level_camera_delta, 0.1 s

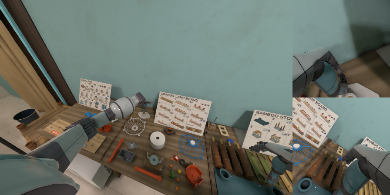R 554 531 187, 1 100 0, 34 0 94, 119, tips 21 -14 152, 30 130 154, 6 130 154. L -20 721 770, 0 100 1, -15 1 -99, 19, tips 22 -31 153, 22 -86 155, 8 -55 93. Base. Camera 1551, 0 60 80, 100 0 0

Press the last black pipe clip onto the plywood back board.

R500500500t500500500i500500500m500500500 L500500500500500500495t499496500i500504500m500500500 B500500500
